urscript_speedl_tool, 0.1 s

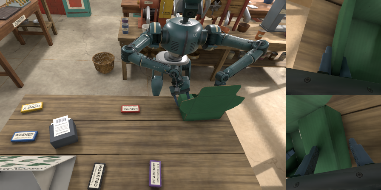R 287 737 635, 38 86 -33, -93 37 -10, 64. L 528 803 663, 4 93 -37, -99 0 -12, 9. Base. Camera 828, 3 73 68, 100 -5 0

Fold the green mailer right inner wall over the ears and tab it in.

speedl(in_tool([-0.035, -0.034, 0.087, -0.89, -0.04, -0.34]), a=5) # right
rq_move(107) # right
speedl(in_tool([0.000, 0.000, 0.000, 0.00, 0.00, 0.00]), a=5) # left
rq_move(255) # left
set_base([0.000, 0.000, 0.00])
